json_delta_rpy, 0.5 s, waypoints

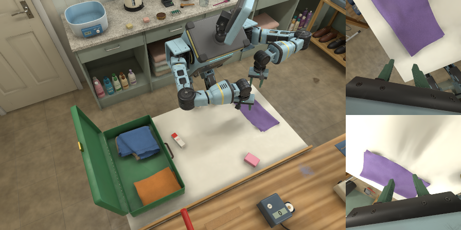R 488 -1 84, 5 26 -96, -69 -69 -23, 48. L 372 158 99, 10 1 -99, -67 -74 -8, 49. Base. Camera 1108 -740 1240, -54 23 -81, 43 90 -3

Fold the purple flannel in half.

{"right": {"position": {"x": -53.3, "y": 4.8, "z": -20.9}, "rotation": {"roll": -2.6, "pitch": 4.3, "yaw": -21.7}}, "left": {"position": {"x": 3.3, "y": 27.8, "z": -8.6}, "rotation": {"roll": -2.2, "pitch": -1.3, "yaw": -22.1}}, "base": {"forward": 0.1, "left": 0.1, "turn_left": 0.0}}
